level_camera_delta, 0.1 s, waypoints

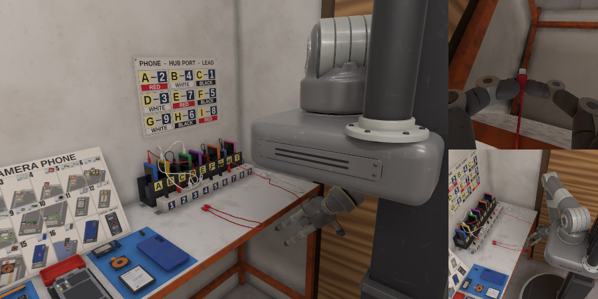R 293 574 962, -23 70 68, -85 19 -49, 5, tips 0 -17 157, 30 125 156, 0 12 159, -30 124 158. Base. Camera 1267, -1 27 96, 100 4 0

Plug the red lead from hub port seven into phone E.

R499506503507515492495t500511493i500501499m500480488r500505494 B500500500
